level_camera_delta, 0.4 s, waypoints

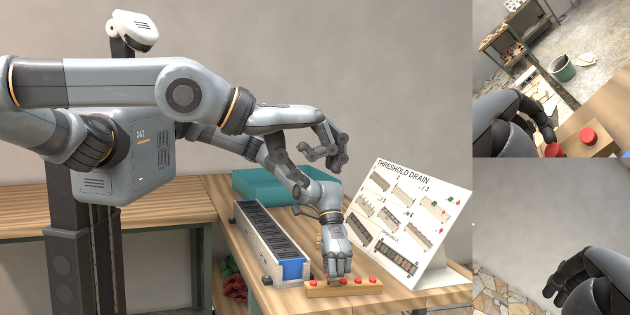R 117 139 551, 49 87 7, 86 -50 11, 31, tips 17 23 124, 26 71 124, 6 70 124, -13 40 66. L 245 520 922, 0 100 -3, -10 3 99, 5, tips 17 -30 107, 25 -59 109, 6 -44 69, -13 -40 61. Base. Camera 565, 0 21 98, 100 0 0

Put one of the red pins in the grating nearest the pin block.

R500500500t500500500i499499500m500500500r500500500 L482426516500514499495t501495498i500505498m500500496r500499496 B500500500
